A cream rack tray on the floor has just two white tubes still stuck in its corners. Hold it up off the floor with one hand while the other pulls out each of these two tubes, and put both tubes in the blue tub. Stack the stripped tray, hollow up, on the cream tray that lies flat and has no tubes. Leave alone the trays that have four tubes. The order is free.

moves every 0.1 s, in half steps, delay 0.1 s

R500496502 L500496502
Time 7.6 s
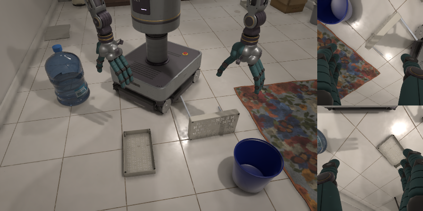C543 R422706543500600499581500441202t500381732i537616735m500616735r463616735e394517580 L608700514500600501419500559202t500620732i537383734m500383734r463383734e593502534

R500500502 L500500502
R500510502e500518500 L500508502e498518498
R500516502e502524498 L500514502
R502510502e502520498 L500510502
Re500504500
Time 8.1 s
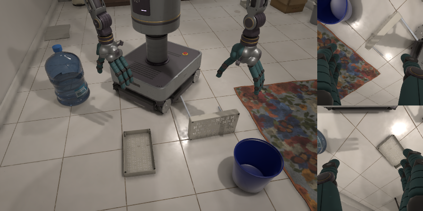C543 R422708543500600500581500441202t500381732i537616735m500616735r463616735e394520580 L608702515500600501419500559202t500620732i537383734m500383734r463383734e593505534

hold
hold
R500500502
Lt500499500i500501500m500501500r500501500
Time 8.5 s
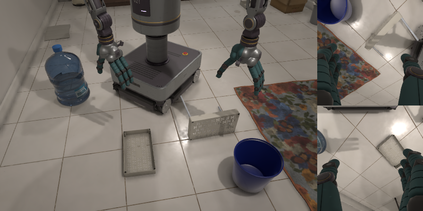C543 R422708543500600500581500441202t500381732i537616735m500616735r463616735e394520580 L608702514500600501419500559202t500620732i537383734m500383734r463383734e593505534

L490516502500508500500t500493500i500507500m500507500r500507500
L477542505500520500500t500488500i500512500m500512500r500512500
L465566507498530500500t500489500i500512500m500512500r500512500
L460574508498534500500t500491500i500511500m500511500r500511500
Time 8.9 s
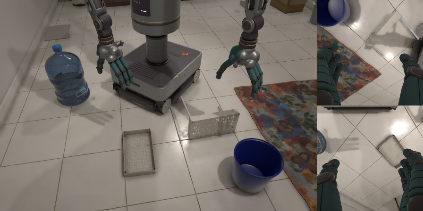C543 R422708543500600499581500441202t500381732i537616735m500616735r463616735e394520580 L606706515500600501423499564194t500613732i537390735m500390735r463390735e593509533

R500496502 L458574510498534500500t500493500i500511500m500511500r500511500
L458574508498534500500t500494500i500511500m500511500r500511500
L458574510498534500500t500494500i500511500m500511500r500511500
L460574508498536498500t500493500i500511500m500511500r500511500
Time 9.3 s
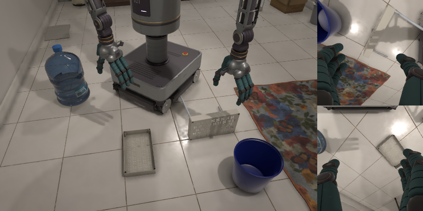C543 R422708543500600499581500441202t500381732i537616735m500616735r463616735e394520580 L597723516499600501441499581170t500603732i537405735m500405735r463405735e591524529

L460574510498534498500t500492500i500511500m500511500r500511500
L460574508498534500500t500491499i500511500m500511500r500511500
L460574508498532500500t500491499i500512500m500512500r500512500
L463572506496530499500t500491499i500512500m500512500r500512500
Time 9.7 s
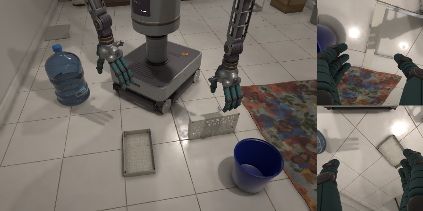C543 R422708543500600499581500441202t500381732i537616735m500616735r463616735e394520580 L589739518499600501464499593148t500594733i537418735m500418735r463418735e586540525

L465564507496520499500t500490500i500512500m500512500r500512500
L469556507t500490500i500512500m500512500r500512500
L479534503t500489500i500512500m500512500r500512500
L491512503t500488500i500512500m500512500r500512500
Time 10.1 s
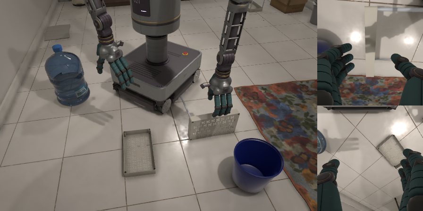C543 R422708543500600499581500441202t500381732i537616735m500616735r463616735e394520580 L582754519499600500479499598124t500584732i537432735m500432735r463432735e580554524

L500496500498500498500t500488500i500512500m500512500r500512500
Lt500489500i500505500m500505500r500505500
Lt500489500i500505500m500505500r500505500
Lt500488500i500504500m500504500r500504500
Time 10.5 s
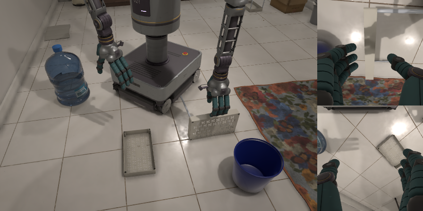C543 R422708543500600500581500441202t500381732i537616735m500616735r463616735e394520580 L581756519500600500479500598098t500571732i537445735m500445735r463445735e578556523

L500496500t500488500
L500494500t500488500
L500492500t500496499i500504499m500504499r500504499
Lt500499500i500501500m500501500r500501500
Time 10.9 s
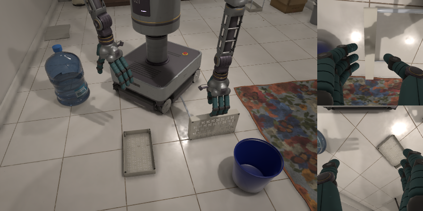C543 R422708543500600500581500441202t500381732i537616735m500616735r463616735e394520580 L581756519500600500478500598081t500558732i537448735m500448735r463448735e578556523

Lt500499500i500501500m500501500r500501500
Lt500492499i500503500m500503500r500503500
Lt500497500i500499500m500499500r500499500
L502504502t500496500i500503500m500503500r500503500
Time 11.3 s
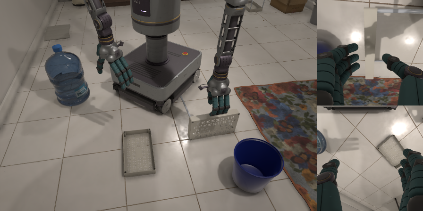C543 R422708543500600500581500441202t500381732i537616735m500616735r463616735e394520580 L581756519500600500478500598074t500553731i537451735m500451735r463451735e578556523

L504526503i500503500m500503500r500503500
L504552503t500496500i500505500m500505500r500505500
L503572505t500496500i500505500m500505500r500505500
L506576503498502500500t500496500
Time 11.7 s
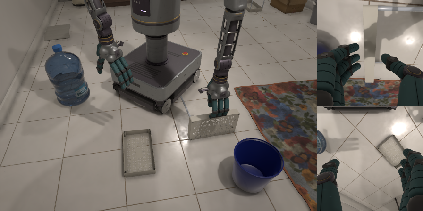C543 R422708543500600499581500441202t500381732i537616735m500616735r463616735e394520580 L581763519500600501478499598068t500550732i537454734m500454734r463454734e578562525

L504572503t500496500
L502558502t500492498i500504499m500504499r500504499
L500530502t500500501i500501500m500501500r500501500
L500506500t500498500i500501500m500501500r500501500
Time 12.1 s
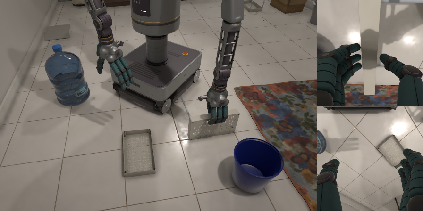C543 R422708543500600499581500441202t500381732i537616735m500616735r463616735e394520580 L582778520499600501479499598058t500545731i537458734m500458734r463458734e578578530

Lt500501501i500499501m500499501r500499501
hold
L498502498t500497500i500503500m500503500r500503500
L502522488t500491500i500509500m500509500r500509500
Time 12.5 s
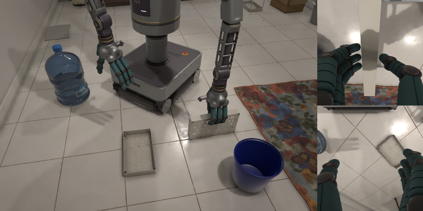C543 R422708543500600500581500441202t500381732i537616735m500616735r463616735e394520580 L582778519500600500479500598059t500545732i537458735m500458735r463458735e578579531

L503540480t500488500i500513500m500513500r500513500
L505546479t500489500i500512500m500512500r500512500
L507534481t500497499i500502499m500502499r500502499
L504516488t500500501i500501500m500501500r500501500
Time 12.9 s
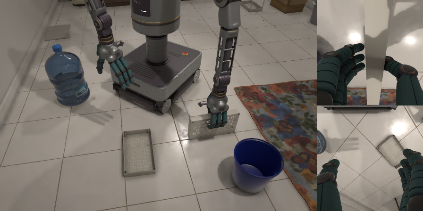C543 R422708543500600499581500441202t500381732i537616735m500616735r463616735e394520580 L582787516499600501479499598036t500534732i537470735m500470735r463470735e576588535

Lt500497500i500502500m500502500r500502500
Lt500492498i500506499m500506499r500506499
Lt500499500i500501500m500501500r500501500
Lt500489501i500507501m500507501r500507501
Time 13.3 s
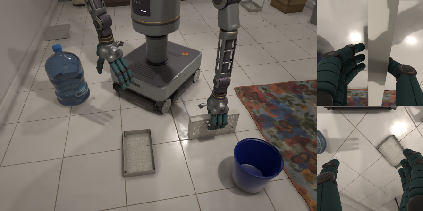C543 R422708543500600500581500441202t500381732i537616735m500616735r463616735e394520580 L583788515500600500479500598029t500531731i537473734m500473734r463473734e576591536

Lt500488500i500510498m500510498r500510498
Lt500487499i500511497m500511497r500511497
Lt500485497i500513496m500513496r500513496
Lt500484497i500511497m500511497r500511497
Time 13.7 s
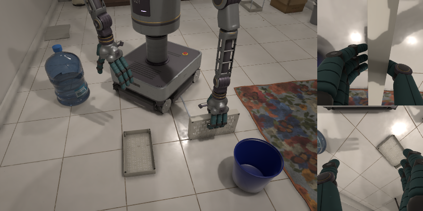C543 R422708543500600500581500441202t500381732i537616735m500616735r463616735e394520580 L583788515500600500479500598007t500518731i537483732m500483732r463483732e576591536

Lt500485497i500510498m500510498r500510498
Lt500485497i500510497m500510497r500511497
Lt500483495i500512496m500512496r500512496
Lt500482493i500514494m500514494r500514494
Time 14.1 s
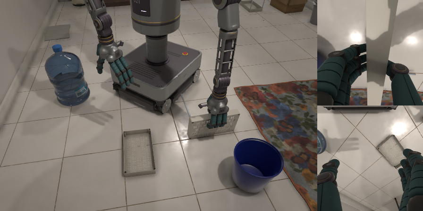C543 R422708543500600500581500441202t500381732i537616735m500616735r463616735e394520580 L583788514500600499479501598000t500513732i537487732m500487732r463487733e576591536

Lt500481491
Lt500480488
Lt500481489
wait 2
R490472513501514492500t500501500i500499500m500499500r500499500 L500474502
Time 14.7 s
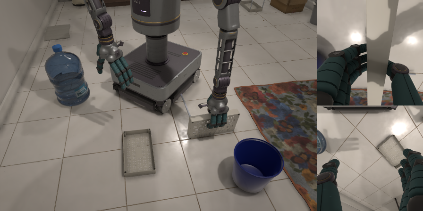C543 R422708543500600500581500441202t500381732i537616735m500616735r463616735e394520580 L583788515500600499479501598000t500513731i537488732m500488732r463488732e576591536

R482448524502528484500t500506500i500494500m500494500r500494500 L500448502
R473432530501534480500t500511500i500488500m500488500r500488500 L500422498
R475436531503534478500t500511500i500489500m500489500r500489500 L500410498502498500500
R475438529504534476500t500509499i500489499m500489499r500489499 L500400500506492501500
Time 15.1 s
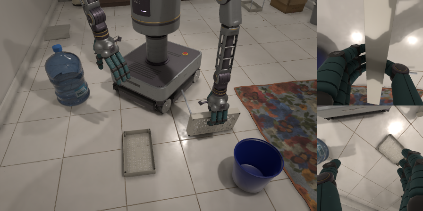C543 R419699547509600499568493427190t500389733i537607735m500607735r463607735e378512591 L583778515500600498479502598000t500513731i537488732m500488732r463488732e577577530

R475438531506534477500t500507499i500489499m500489499r500489499 L498390498510484500500
R475436533506534477500t500506500i500489500m500489500r500489500 L498384498516476498500
R477436531503534478500t500506500i500488500m500488500r500488500e404498601 L498384498518468499500
R477438531503536478500t500508500i500487500m500487500r500487500e409500605 L498386498520466499500
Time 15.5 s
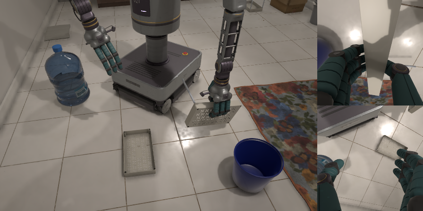C543 R415688552522598498550487414170t500397732i537595734m500595734r463595734e363509604 L583759515501600503469498595000t500513731i537488732m500488732r463488732e576560523

R477438531506536477500t500508500i500488500m500488500r500488500e419504603 L500386498520466499500
R475438531506534477500t500509499i500488500m500488500r500488500e425502608 L494386497520464499500
R477438531504534476500t500509499i500487500m500487500r500487500 L490386500519464497500
R477438533504534476500t500510499i500488500m500488500r500488500 L479388503519466497500
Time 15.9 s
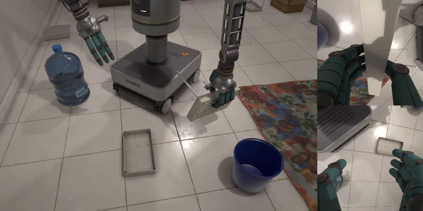C543 R411675558534594493525484404147t500406732i537581734m500581734r463581734e348506624 L582736515500599514446488584000t500513731i537488732m500488732r463488732e571539518

R477438533504534476500t500511500i500488500m500488500r500488500 L467392505521466497500
R477438533504534476500t500511500i500488500m500488500r500488500 L454398507520464499500
R477438533504534476500t500512500i500488500m500488500r500488500 L442406511520464499500
R477438533504534476500t500512500i500489500m500489500r500489500 L429416515519466497500
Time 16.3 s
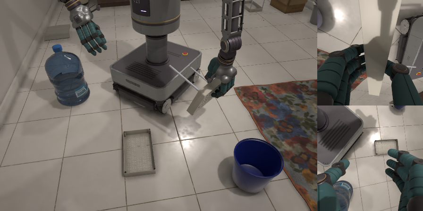C543 R406663564545588485498484401121t500417732i537566734m500566734r463566734e338503646 L576715516498597525427481565000t500513731i537488732m500488732r463488732e563521516

R477438533504534476500t500512500i500495500m500495500r500495500 L418426518519466497500
R479440533502532476500t500511500i500496500m500496500r500496500 L408440520520466499500e443472491
R479438531502532476500t500512500 L406450522520466499500e451484492
R481438533502534476500t500512500 L399460523518466499500
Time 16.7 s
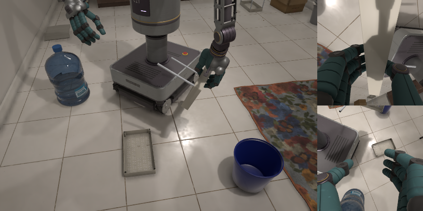C543 R402650570552582475472488405098t500430732i537557734m500557734r463557734e333500667 L560700519492594534412477543000t500513731i537488732m500488732r463488732e551510514

R479438533504534476500t500505500i500496500m500496500r500496500 L397468523518466499500
R479440533502534476500i500499500m500499500r500499500 L395472524518466499500
R481444530501530478500t500501500 L395474524518464499500
R489464521500520484500t500509499i500497499m500497499r500497499 L397472525516464498500
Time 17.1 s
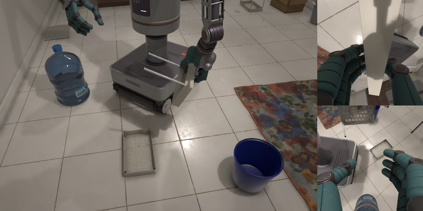C543 R398638576555575463448496415087t500439732i537554735m500554735r463554735e332497689 L539693524485589543404476517000t500513731i537488732m500488732r463488732e540507513

R497484508t500502500i500501500m500501500r500501500 L399472525516466500500
R502496500t500503500i500499500m500499500r500499500 L399474525516466500500
Rt500499501i500502501m500502501r500502501 L397474525516466500500
L397472525516464500500
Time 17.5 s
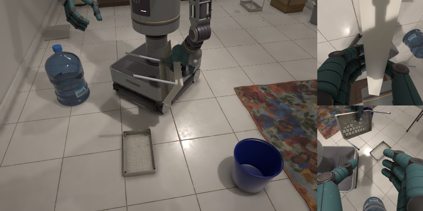C543 R396634578557571458441500420082t500443731i537554734m500554734r463554734e332498697 L517688529476585547403478489000t500513731i537488732m500488732r463488732e532505513

Ri500501500m500501500r500501500 L399472525516464500500
R500496502 L401472525516466498500
L399472523516466500500
L397472525514466500500
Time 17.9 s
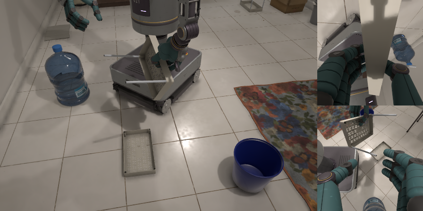C543 R396634578557571458441500419084t500442732i537555735m500555735r463555735e332498697 L495683534465580549409483463000t500513731i537488732m500488732r463488732e525503513

R502498502 L399474525514464500500
L399472527516464500500e492498501
L403474526516466500500e496502499
L405474524514468500500e498502500
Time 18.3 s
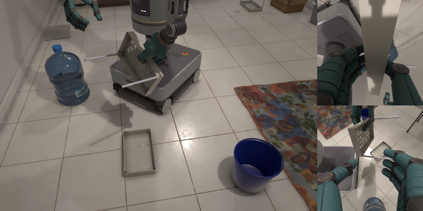C543 R396634578557571458441500419084t500442732i537555734m500555734r463555734e332498697 L474679540455576547421491439000t500513731i537488732m500488732r463488732e521501514

L412474523512470500500
L424476521512472500500
L439480517510478502500
L466488509506486503500
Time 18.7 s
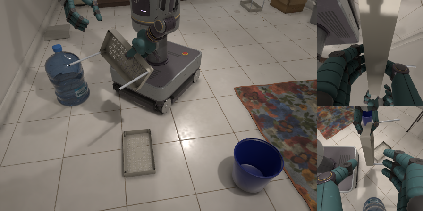C543 R396634578557571458441500419084t500442732i537555734m500555734r463555734e332498697 L454674544446572544436499423000t500513731i537488732m500488732r463488732e519500514

L489494504
hold
hold
hold
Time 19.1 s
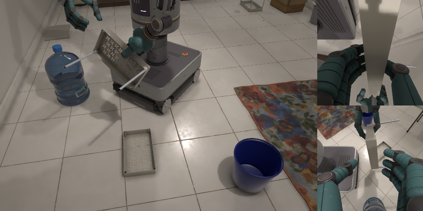C543 R396634578557571458441500419084t500442732i537555734m500555734r463555734e332498697 L450673545443571542441501419000t500513731i537488732m500488732r463488732e520501514

hold
R502494502
L502498500
hold
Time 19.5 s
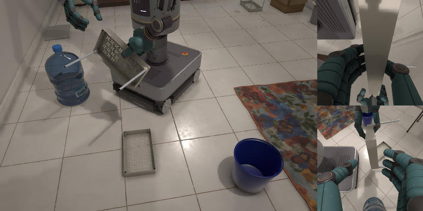C543 R396633578557571458441500419084t500442732i537555734m500555734r463555734e332498697 L450673545443571542441501419000t500513731i537488732m500488732r463488732e520501514

hold
hold
R501524494492496497500t500506500i500494500m500495500r500495500
R500552488485492492500t500512500i500489500m500489500r500489500
R498578486480490487500t500504499i500498500m500498500r500498500e471652518
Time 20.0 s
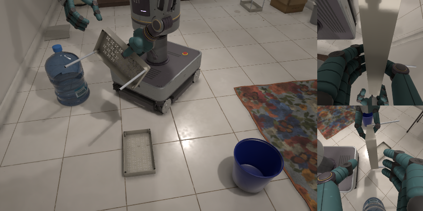C543 R396635578558570458442499419083t500443732i537554735m500554734r463554734e331501698 L450673545443571542441500419000t500513731i537488732m500488732r463488732e520501514

R499586482476492484500t500512497i500495499m500494499r500494499e480656513 L500496502
R508588477476492486500t500503500i500497500m500497500r500497500e490656502 Le496504499
R516588472479494489500t500504500i500495500m500495500r500495500
R536574465487498494500t500501501i500496500m500496500r500496500
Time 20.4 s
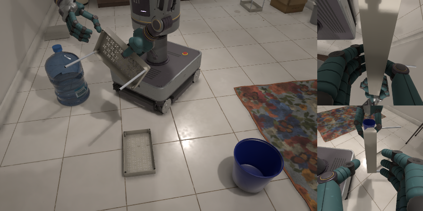C543 R397652574568556453448492415065t500454731i537547734m500547734r463547734e327533700 L450673545443571542441501419000t500513731i537488732m500488732r463488732e520501514

R554560462t500507499i500497500m500497500r500497500
R563544461t500501500i500499500m500499500r500499500
R554534464t500504500i500498500m500498500r500498500
R534520479t500497501i500500501m500499500r500500501
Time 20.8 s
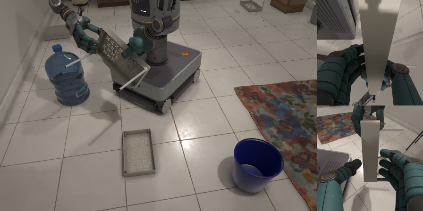C543 R406666566572550452450489414058t500457731i537543734m500543734r463543734e328553694 L450673545443571542441500419000t500513731i537488732m500488732r463488732e520501514

hold
hold
Ri500500499m500501500r500500499
R502498500t500502500i500496499m500498500r500496499 L500496500
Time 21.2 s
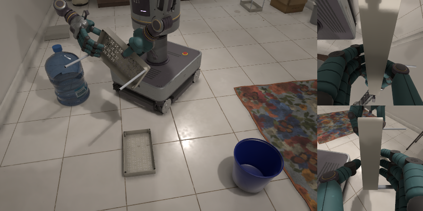C543 R411669563571551451449489415059t500455732i537543735m500542734r463543735e328554690 L450673545443571542441501419000t500513731i537488732m500488732r463488732e520501514

R517506495t500508500i500491499m500493500r500491499
R532518491t500512500i500488500m500489500r500488500
R545524487t500512500i500489500m500489500r500489500
R547526487t500502499i500499500m500499500r500499500
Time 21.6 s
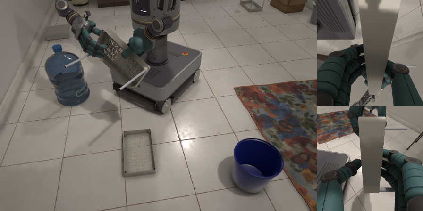C543 R414671562571551451449489415048t500461732i537536734m500537734r463536734e328556688 L450673545443571542441501419000t500513731i537488732m500488732r463488732e520501514

R542522488t500509497i500496499m500496499r500496499
R534518491t500503500i500497500m500497500r500497500
R519510495t500506499i500497500r500497500
R508502499t500512496i500494498m500494498r500494498
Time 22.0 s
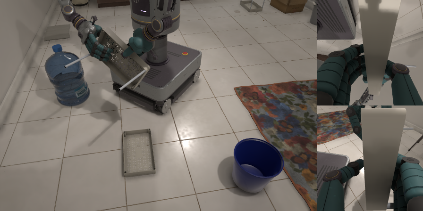C543 R422676559571551451449489415033t500469730i537530734m500531734r463530734e329562683 L450673545443571542441501419000t500513731i537488732m500488732r463488732e520501514

Rt500500501i500499500m500498500r500499500
Rt500503500i500497500m500498500r500497500
Rt500504503i500494501m500494501r500494501
Rt500510501i500490498m500490498r500490498
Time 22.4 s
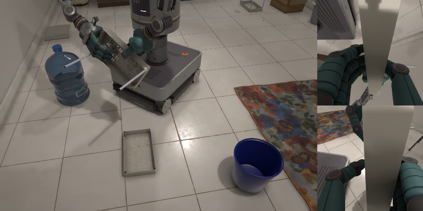C543 R423677559570551451449489415025t500474730i537527734m500527734r463527734e330562682 L450673545443571542441501419000t500513731i537488732m500488732r463488732e520501514

Rt500511501i500489498m500490498r500489498
Rt500510499i500489497m500489497r500489497
Rt500514498i500490498m500490498r500490498 L502496502
Rt500515496i500490497m500490497r500490497
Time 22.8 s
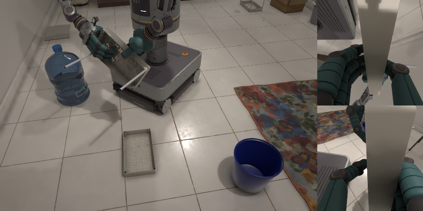C543 R423677559570552451449489415006t500482732i537515732m500517732r463515732e330562682 L450673545443571542441500419000t500513731i537488732m500488732r463488732e520501514

R498496500500500500500t500517495i500490497m500490497r500490497
R498496498t500519493i500489496m500490497r500489496
Rt500521490i500488495m500490496r500488495
Rt500522488i500487494m500489496r500487494
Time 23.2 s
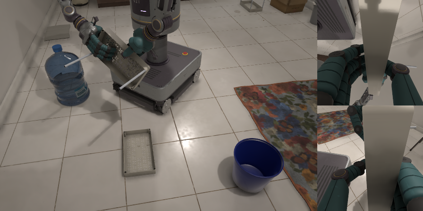C543 R423677559571552452450489414000t500484733i537510731m500510731r463511731e329562681 L450673545443571542441500419000t500514731i537489732m500488732r463488732e520501514

Ri500487493m500487494
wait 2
L500496500t500497498i500506497m500507497r500507497
L498498498t500499499i500502499m500503499r500503499
L497496493t500500499i500499500m500499500r500499500
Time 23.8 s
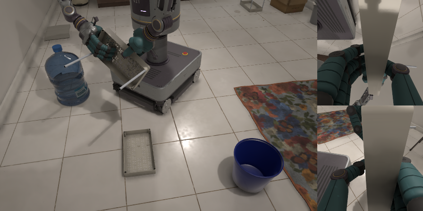C543 R423677559571552452450489414000t500484732i537508730m500509731r463509731e329562681 L450673545443571542441500419000t500514731i537489732m500488732r463488732e520501514

L499494492t500499500i500498500m500498500
L500488488t500501500i500498500m500498500r500498500
L502484484t500502500i500498500m500498500r500498500
Rt500505498i500494498m500494498r500494498 L507480479t500506500i500494501m500495500r500495500
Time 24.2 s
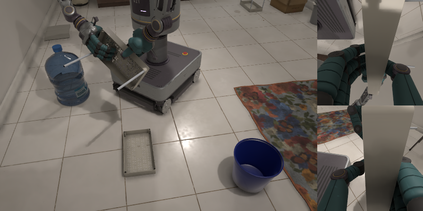C543 R423677558571552452449489414000t500484732i537509730m500509731r463509731e329562681 L449672544443571542441500419002t500516731i537487732m500486732r463485733e519500514

Rt500508497i500490497m500490496r500489496 L512478477t500515500i500487502m500486501r500488500
Rt500511495m500488495r500488495 L516472474t500522500i500482502m500479501r500484500
Rt500517492i500489495m500487493r500487493 L522464475t500527499i500479501m500474500r500481499
Rt500522489i500487493m500487493r500487493 L533454473t500529498i500479500m500477500r500477499
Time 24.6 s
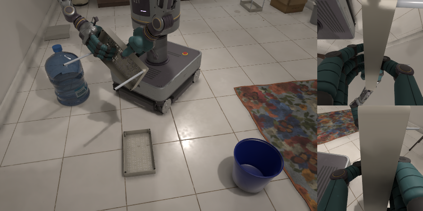C543 R423677559571551451449489415000t500481733i537508731m500507730r463507730e330562682 L451669539443571542441500419028t500529732i537475734m500473734r463472734e519497515

Rt500524488i500487493m500487493 L541446470t500519500i500479501m500482501r500479501
L548434461498502500500t500509501i500486501m500491501r500488501
L549428457496506501500i500493500m500498501r500497501
L530434452490516502500t500499501
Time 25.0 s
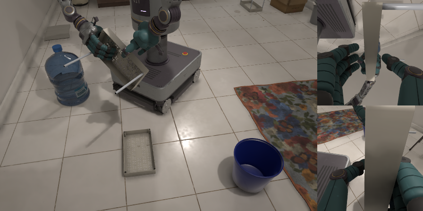C543 R423677559571552452449489414000t500482732i537509731m500507730r463505729e329562681 L459658532443571541441500419077t500554731i537451735m500449734r463448734e522486519

L506448450481524505500m500501500
L479462452477530507500
L465470452475532506500
L456474455475532506500
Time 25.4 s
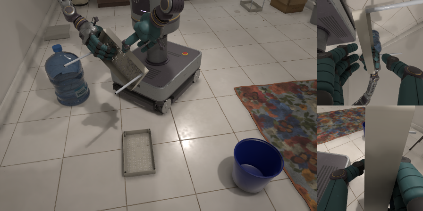C543 R423677559571552452449489414000t500482732i537509731m500507730r463505729e329562681 L461647522447574540430488429076t500554732i537449734m500449735r463449734e522477524

L452478454475530506500
L450482458475528506500
L445486463475528506500
L442492471473528506500
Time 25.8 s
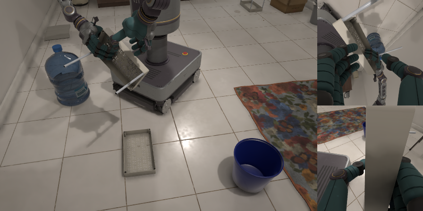C543 R423677559571552452449489414000t500482732i537509731m500507730r463505729e329561681 L452643512452579538417474450076t500553732i537449734m500449735r463449734e515474526

L439500476473528506500
L437508488474528508500
L436516496474528508500
L440522507472528508500
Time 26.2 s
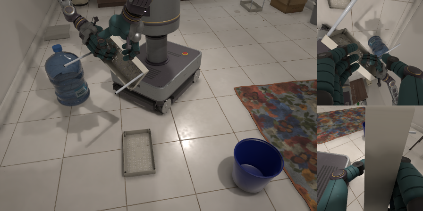C543 R423677559570552452449489414000t500482732i537509731m500507730r463505729e329561681 L439644507456583534410463475076t500553732i537449734m500449735r463449734e508474527

L441524515472526508500
L446528522473526506500
L448532524473528506500
L449532527472528508500
